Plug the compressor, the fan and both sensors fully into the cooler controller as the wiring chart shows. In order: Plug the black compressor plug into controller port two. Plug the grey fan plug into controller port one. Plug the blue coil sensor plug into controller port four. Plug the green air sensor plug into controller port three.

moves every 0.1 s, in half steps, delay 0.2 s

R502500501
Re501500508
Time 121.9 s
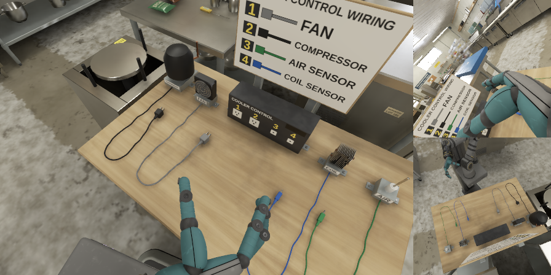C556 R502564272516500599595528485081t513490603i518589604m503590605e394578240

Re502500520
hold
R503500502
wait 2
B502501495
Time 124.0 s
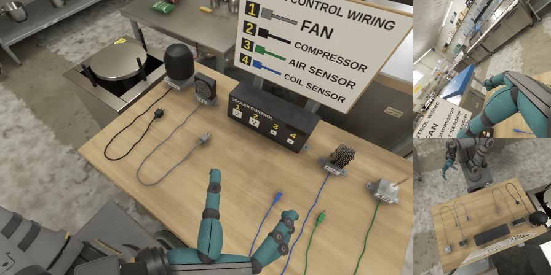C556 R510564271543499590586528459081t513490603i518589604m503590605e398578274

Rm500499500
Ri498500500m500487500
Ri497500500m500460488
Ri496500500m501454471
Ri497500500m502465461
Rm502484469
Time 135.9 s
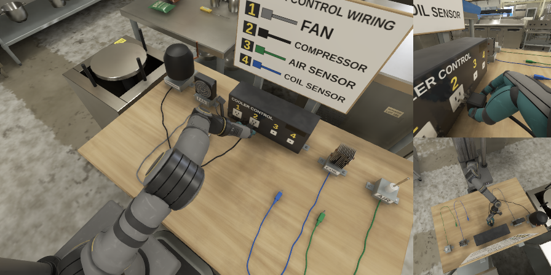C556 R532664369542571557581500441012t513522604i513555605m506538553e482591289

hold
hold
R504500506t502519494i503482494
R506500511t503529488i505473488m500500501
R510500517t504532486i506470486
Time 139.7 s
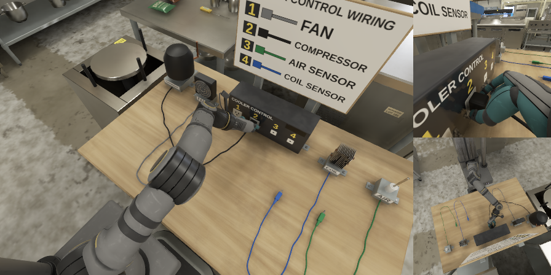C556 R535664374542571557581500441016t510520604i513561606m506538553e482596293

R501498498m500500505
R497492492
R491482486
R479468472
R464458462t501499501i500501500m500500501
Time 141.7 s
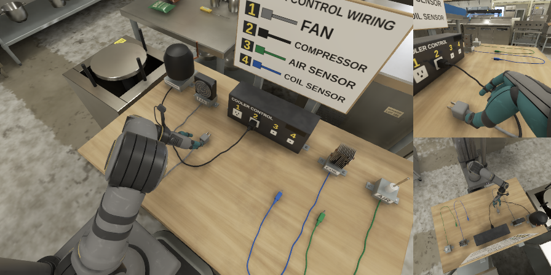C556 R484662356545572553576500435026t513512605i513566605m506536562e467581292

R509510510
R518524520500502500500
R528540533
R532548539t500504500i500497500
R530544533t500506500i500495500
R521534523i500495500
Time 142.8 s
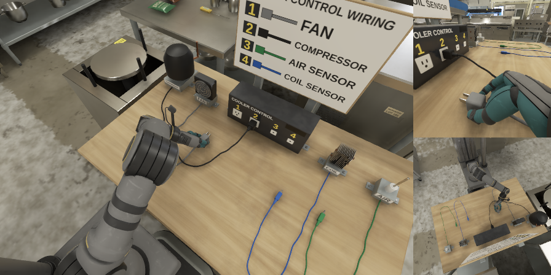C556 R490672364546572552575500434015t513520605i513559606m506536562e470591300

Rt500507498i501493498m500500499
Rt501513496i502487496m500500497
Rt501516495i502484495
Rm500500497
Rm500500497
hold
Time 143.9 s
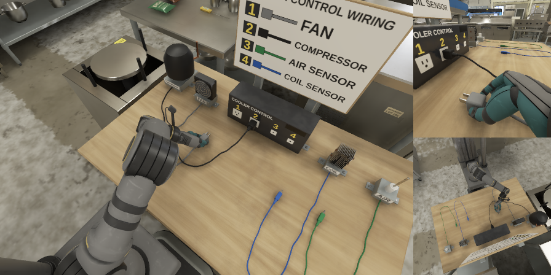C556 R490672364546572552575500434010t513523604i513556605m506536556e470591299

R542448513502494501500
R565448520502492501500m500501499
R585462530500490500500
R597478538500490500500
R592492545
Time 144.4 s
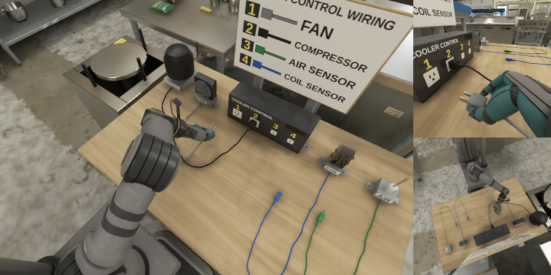C556 R497664366544572554577500437011t513523604i512556605m506537554e472587295

R577502546
R557506542501498498500
R535508531
R518506520
hold
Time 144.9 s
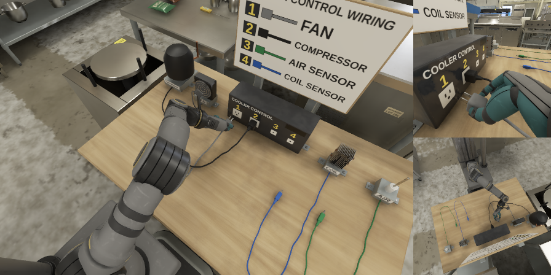C556 R513663375542572555580500440011t513523604i512556605m506537553e475591295

R503500503
hold
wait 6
R500498500494498504500
R501496503488498508500
R504492506479498515500
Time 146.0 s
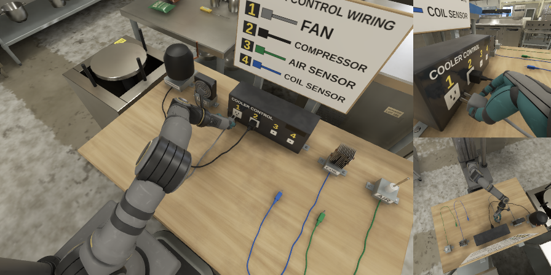C556 R515663377542572556580500440011t513523604i512556605m506537553e476593297

R507490509473498519500
R507492509473498519500
R506494507479498515500
R503496503487500510500
R502496501494500504500
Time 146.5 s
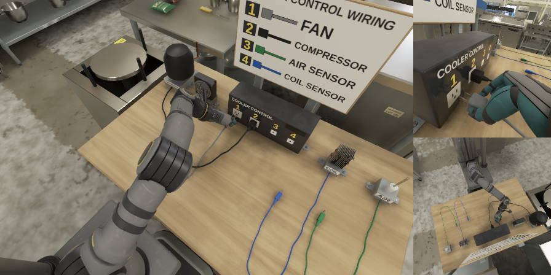C556 R515663378534583545581499441011t513523604i512556605m506537553e476595298

hold
hold
hold
R507498505496500500500
R510498513492500499500
R516500519
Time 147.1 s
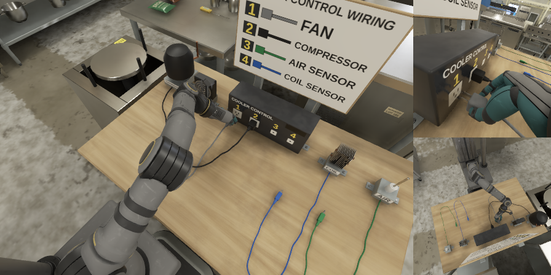C556 R515662378530586541581499441011t513523604i512556605m506537553e476596299

R519500523
R515500517
R509500510500500500500
R503498503
hold
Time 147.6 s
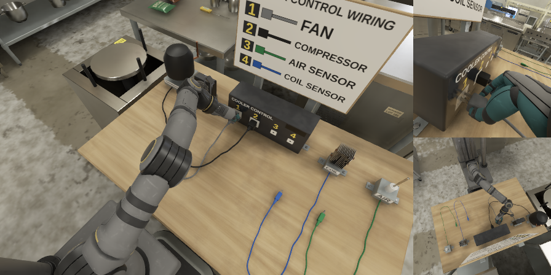C556 R518662382530588537581497441011t513523604i512556605m506537553e475601303

hold
R503500503t502523492i504476491
R505500509t503530487i506469486
R509502514t503531486i506469485
R512502520t504531486i506468484m500500499
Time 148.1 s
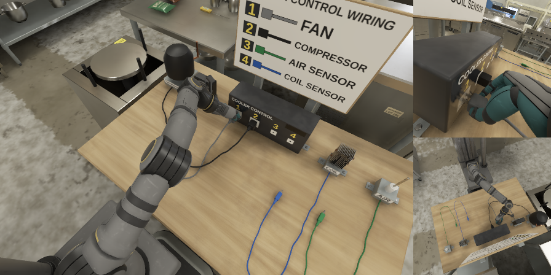C556 R518662382530588537581497441010t512524604i512556605m506537553e475601303

R513500522
R513500522i506468485
R515502523
R515502523
R515504523
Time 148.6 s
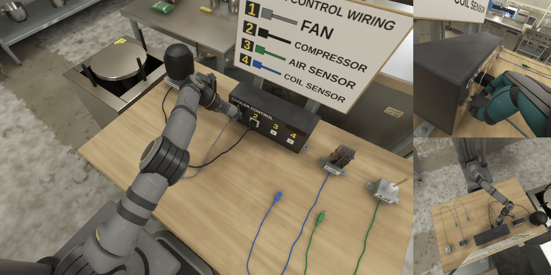C556 R520662385530588537581497441009t508525603i512557605m506537553e473605306

R513504520
R512504518
hold
hold
hold
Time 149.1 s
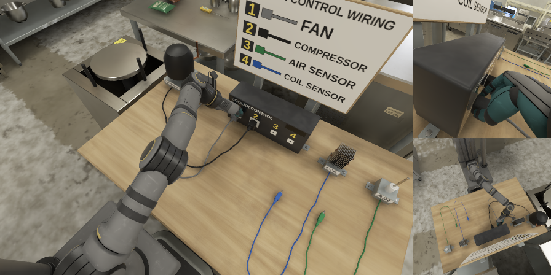C556 R521662387530588537580497441009t505526603i512558605m506537553e472608308

R502504505
R499504497
R496502494
R496502494
hold
R499502497
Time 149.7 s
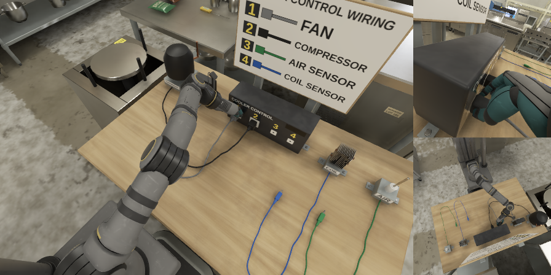C556 R521662386530588537581497441009t508526603i513557605m506537553e473606307

hold
Rt505530486
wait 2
R502500501t505529487i505468485
Rt503522492i503475491
R501500503t501508498i501491498
R502502501t501500500i501500500
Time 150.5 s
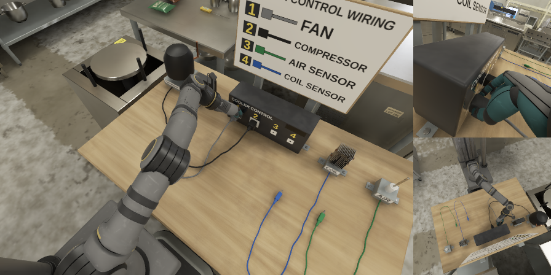C556 R520662386530588537581497441009t509525604i513557606m506537553e473605306

Rt501499500i501501500
Rt501498500i501501500
Rt500498500i500502500
Rt501493500i500505500m500500502
Rt503490500i500507499m500500505
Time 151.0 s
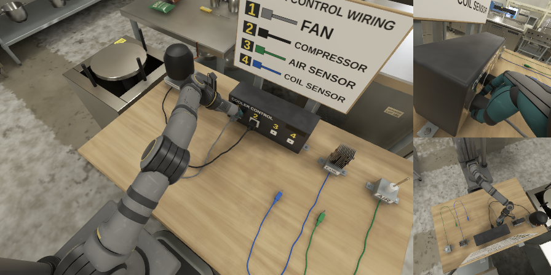C556 R521662386530588537581497441013t509523604i513560606m506537553e473606306

Rt503492500i500504499
Rm500500505
R501496498i499499500m499500505
R496490494t501500501
R491482486m500500503
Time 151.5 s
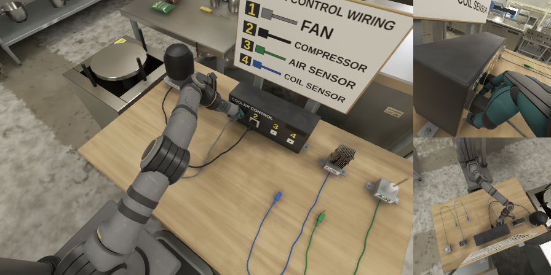C556 R521662386530588537581497441025t512514604i513566605m506537558e473606306

R484470470
R480458453t500503500i500498500
R489458431503500499500t500505500i500495500
R501466410505502498500t500505500
R524482387508502497500t500501500i500499500e524420406
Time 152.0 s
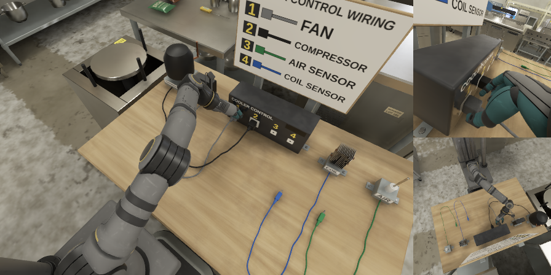C556 R518658382530588538581497442024t512514605i512565605m505537562e474599302

R538494373509502495500t501509499i501492499m500500499
R548500362509504493500t500502500i500498500m500499500
R549504360511504494500t501508499i501492499m500500499
R550504358510504496500t500498500i500502500m500500501
R550506358510504496500
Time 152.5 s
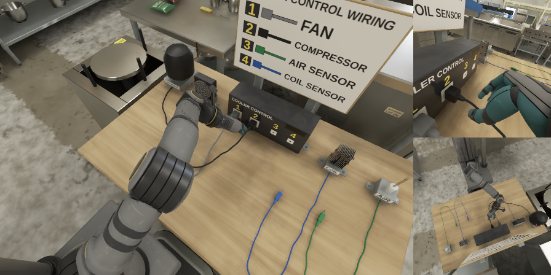C556 R522654360534584542581497441012t513522604i513557605m506537562e478583284

R552508359509504495500i499504501
R551512361509502493500
R550520363511502494500t500499500e470472441
R550530365511502494500e482482448
R545538370511504494500e497494454
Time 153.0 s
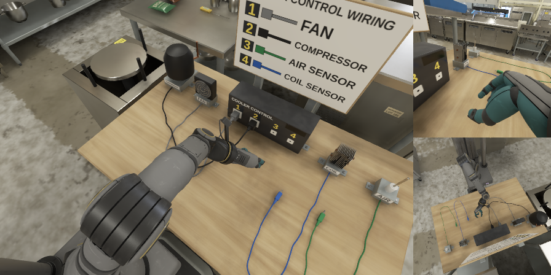C556 R532655334538579548579498439015t513520604i513559605m506537563e471571267

R542542379510504496500e508502458
R534536404508502497500
R526528431505502498500
R513516462503500497500
hold
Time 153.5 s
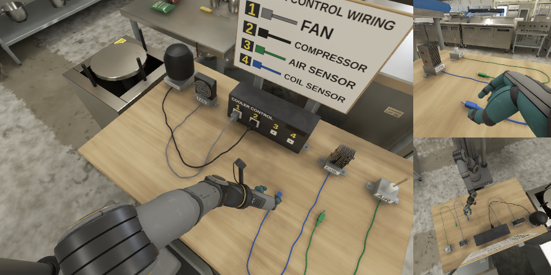C556 R542662305543573553578500437016t513520604i512559606m506537563e470569257

R502502494
hold
hold
hold
R509510510
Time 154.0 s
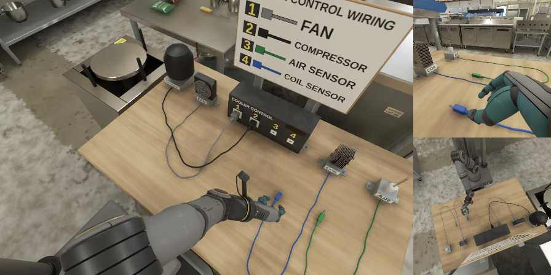C556 R544664300544572554578500437016t513520604i512559606m506537563e471570255

R517522522
R527540534
R531548540500502500500t500502500i500496500
R527546534t500505500i500494500
R520534525i500494500
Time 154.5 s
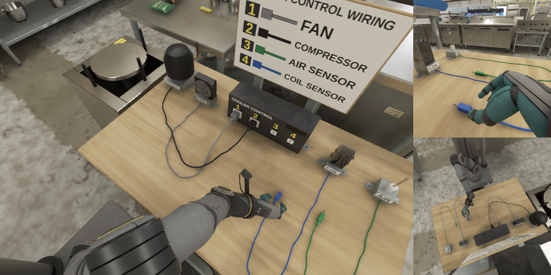C556 R547668304544572554578500437016t513520604i512559606m506537563e476573255

R511520511t500504500i501494500
R504508506t500503500i501494500
Rt500503500i501494500
Rt500504500i501494500
Rt500501500i500497499
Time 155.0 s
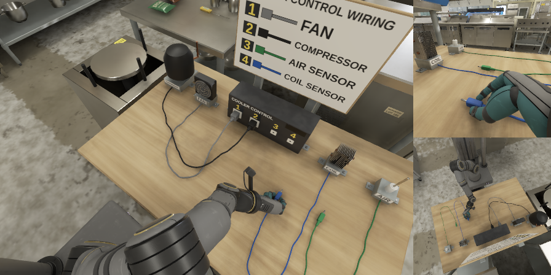C556 R550674308544572554577500437005t513525604i513550606m506537563e484579258

Rt500504499i501494498m500500499
Rt500508497i501491496m500500497
Rt501511497i502489496
Rm500500497
Rt502511497m500500497
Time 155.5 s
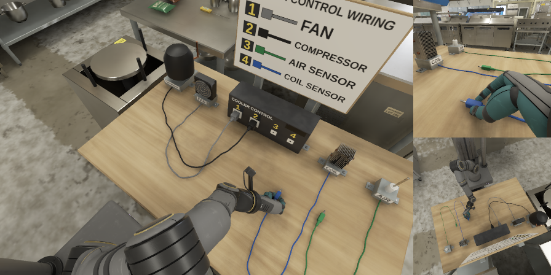C556 R550674308544571554577500437003t513526604i513547605m506537561e484580258

Rt501511497
Ri501489496m500500497
R502494501
R501484503
R503466514500498500500m500500498
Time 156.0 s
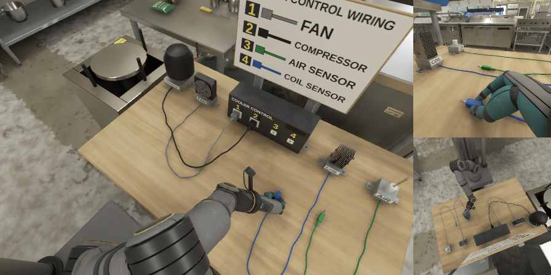C556 R550674308544571554577500437003t513527604i513547605m506537557e484580258

R505448530
R509440558500496500500
R516446590500496500500m500501498e495498528
R521462616500494500500e517520539
R525478633e533540552
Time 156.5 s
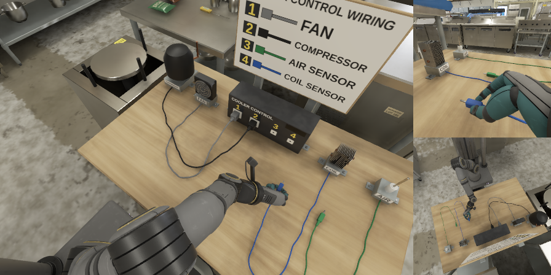C556 R551666314544571555578500438003t513527604i513547605m506537554e480576259

R529492628500496500500e537552558
R535500613e538556556
R532506586500498500500
R529506557
R520504532
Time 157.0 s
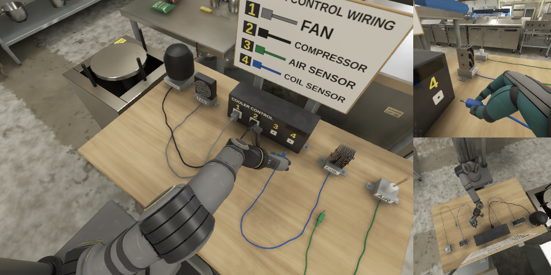C556 R557662339542572556580500440003t513527604i513547605m506538553e486584269

hold
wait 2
R500500500
hold
R501500503
R503500508500504500500
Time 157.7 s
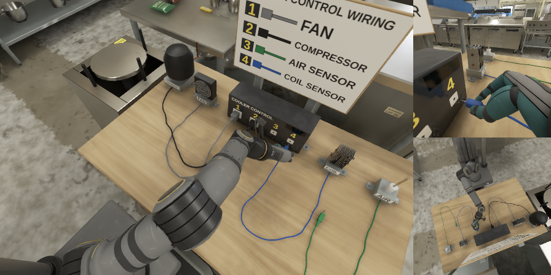C556 R560663345542572556580500440003t513527604i513547605m506538553e489589274

R507500516499506502500
R509500521499506502500
R513498522
R509498514500502500500
R506500507
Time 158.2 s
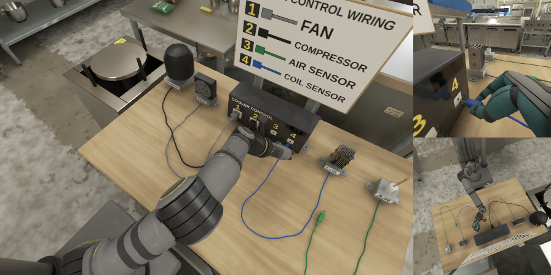C556 R561663347543572554579500438003t513527604i513547605m506538553e489591276

Rt502511496i502490496
hold
hold
R503500503t503518493i503482492m500500501
R504500506t504528487i505472485
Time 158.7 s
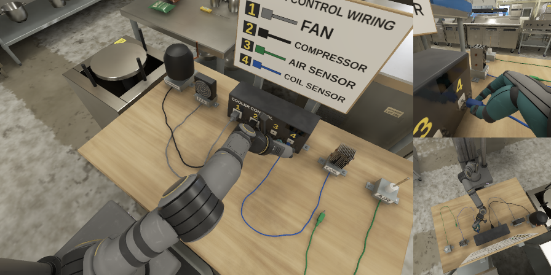C556 R562663348543572554578500437003t513527604i514548605m506538553e490592277

R506500511t505530485i506469482
R506500517m500500499
R507500520
R509500521
R508500523
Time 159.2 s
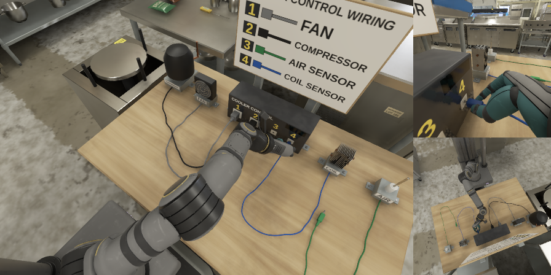C556 R563663349543572554578500437001t513529603i513548605m506538553e490593278

R507500524
R507502524t506528486i507468481
R507502524
hold
hold
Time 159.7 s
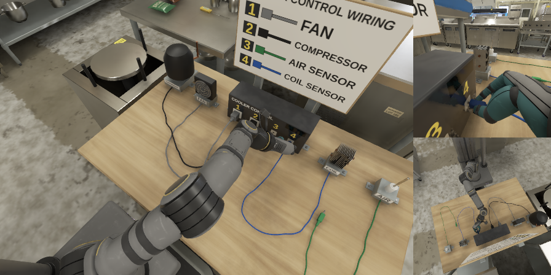C556 R564662351544572553577500437001t508530603i513548606m506538553e490595279

hold
hold
R499502508
R496502500
R494502498
R494502498
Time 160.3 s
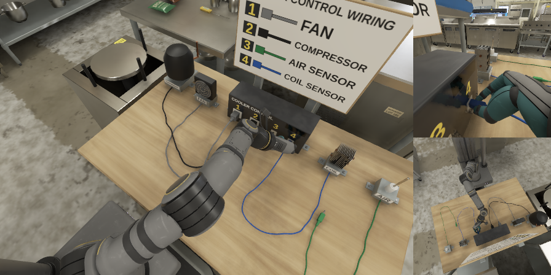C556 R564663351544572553577500437001t508530603i513548606m506538553e490595280

hold
Rt506528486
hold
R497500501
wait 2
R497500501t504528487i506469482
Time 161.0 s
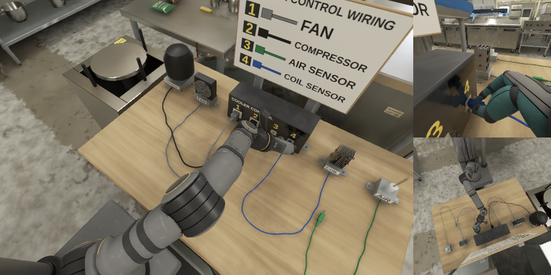C556 R564663351544572554578500437001t510529603i514548606m506538553e490594279

R499500504t503521491i505476488
Rt501507498i501491497
Rt501500500i500501500
Rt501499500i500501500
Rt501498500i500501500
Rt501497500i500501500
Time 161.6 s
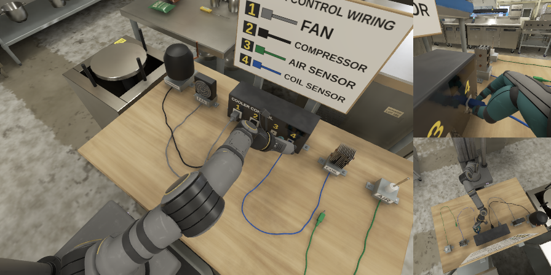C556 R564663351543572554578500437004t510528603i513550606m506538553e490594279

Rt501494500i500505499m500500501
Rt501494501i500508499m500501503
Rt502496501i500508499m500500504
Ri500503500m500498506
R499498497t501499500m499498506
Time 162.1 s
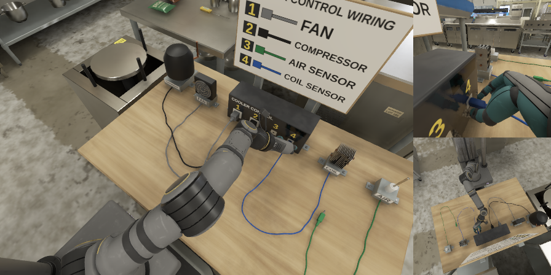C556 R564663352543572554578500438013t511522604i513557605m506538555e490594279

R497494492m499499505
R493486486
R484472474
R479460461t500499501i499500500
R482460441
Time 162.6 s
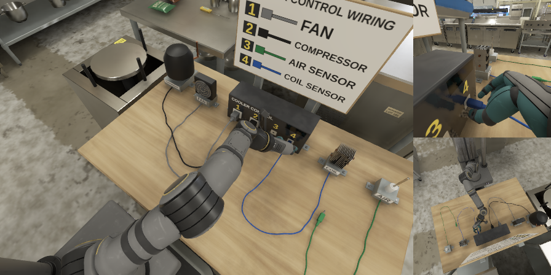C556 R563662350543572554578500438014t512521604i513559605m505536562e490593279

R490466423
R506478403500502500500
R517488386501502498500e478458435
R526498375
R530502370503502499500
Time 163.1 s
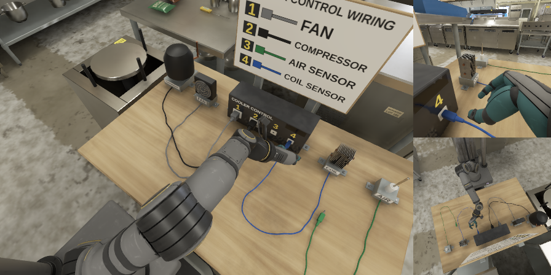C556 R561655336544572554578500437015t512520605i512559605m505536562e485583270

R532504371503502499500
R532508371503504499500
R531516373
R531526374503502499500
R530538383503502499500e510512442
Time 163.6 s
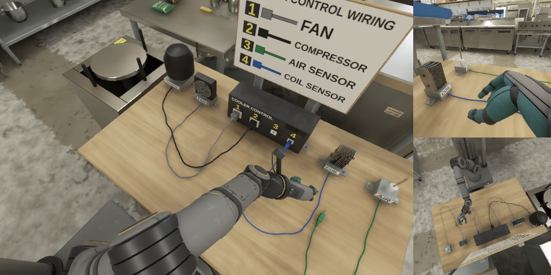C556 R567655309546570555577500436015t512520605i512559605m505536562e481576257

R526544392e517520440
R521538416501502498500
R513528441
R508516469
R504508484
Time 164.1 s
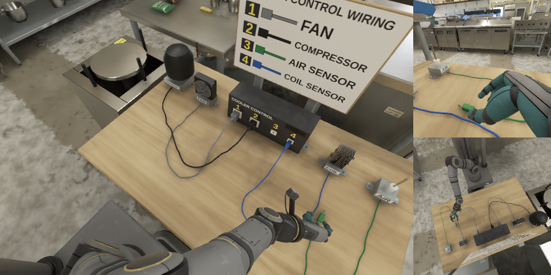C556 R572663287547569555576500435015t512520605i512559605m505536562e482578246

hold
hold
hold
R508510512
R517524522
R527540534
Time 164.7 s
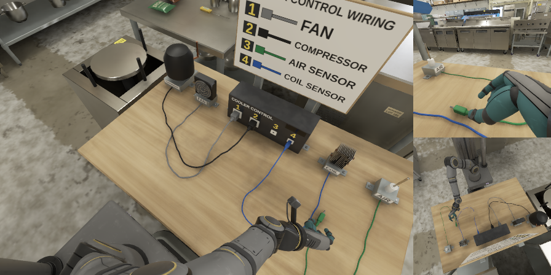C556 R573664284547569555576500435015t512520605i512559605m505536562e483579244

R532548539t500505500i500496500
R528544533t500507500i500494500
R519534523i500494500
R510520513t501507500i501494500
Rt501506500i501494500
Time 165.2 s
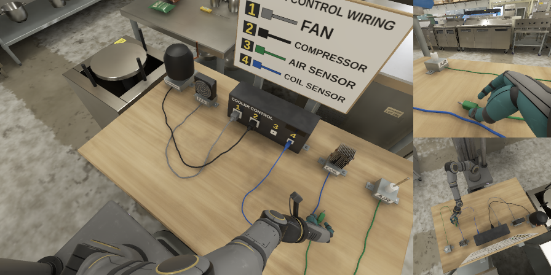C556 R578672290547569555576500435010t512523605i512556606m505536562e490586246

Rt501506500i501494500
Rt500503499i500497499
Rt500507497i501493497m500500499
Rm500500497
Rt500506498i501495498
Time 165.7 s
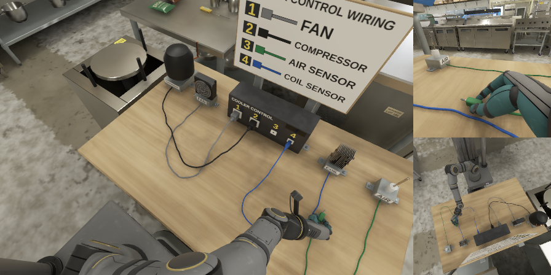C556 R579674291547569555576500435002t513529606i513551606m505537562e492589247

hold
Rm500500497
hold
hold
R499490502t500509497i501492498m500500498
